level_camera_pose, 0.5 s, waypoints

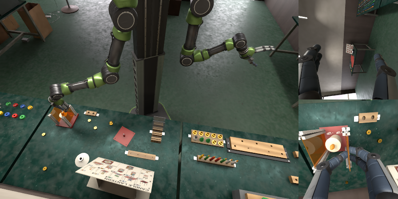R -605 991 604, 9 100 -1, 99 -9 -15, 0, tips 0 -7 145, 12 7 146, -12 7 146. L 801 664 848, 98 14 -13, -14 99 2, 126, tips 0 75 145, 12 -74 147, -12 -74 147. Base. Camera 1176, 2 81 58, 100 -3 0
R349748401509600499599491485000t500500500i500500500m500500500 L700666462598514487486599502126t500500500i500500500m500500500 B500500500

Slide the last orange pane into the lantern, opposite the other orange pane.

R349755401508600499599492485000t500517491i500483491m500484492
